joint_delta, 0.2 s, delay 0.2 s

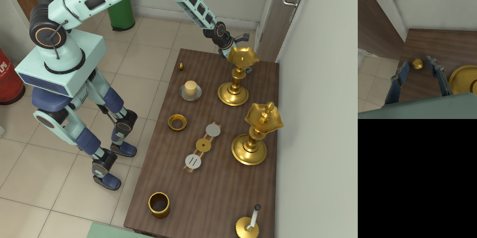R joints -35 62 -3 80 -38 -1 42, 662 404 40, 53 32 -78, 52 -86 0, 58. Torso joints 404. Base. Camera 676 -526 932, -19 51 -84, 94 34 -1

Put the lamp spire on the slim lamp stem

R500500500500500500500459 B500500500
